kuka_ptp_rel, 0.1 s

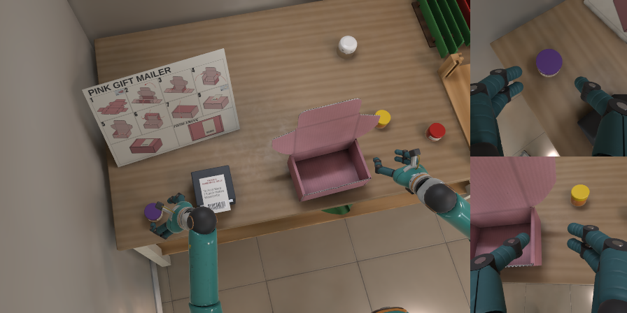R joints 38 40 -13 122 23 -93 135, 548 -255 956, 72 -3 -69, -12 -99 -8, 50, tips 0 -34 146, 12 33 147, -12 33 147. L joints 52 37 -12 79 11 -93 146, 636 410 897, 42 42 -81, 70 -71 0, 69, tips 0 44 146, 12 -42 146, -12 -42 146. Torso joints 471. Base. Camera 308 310 2146, 32 -12 -94, -35 -94 0

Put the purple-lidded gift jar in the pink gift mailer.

R: PTP_REL {A1 -0.08, A2 0.04, A3 0.06, A4 0.09, A5 0.03, A6 0.00, A7 0.00}
R: GRIP(50.6)
L: PTP_REL {A1 0.19, A2 -0.34, A3 -0.05, A4 -2.72, A5 -0.29, A6 2.47, A7 -0.37}
L: GRIP(69.7)
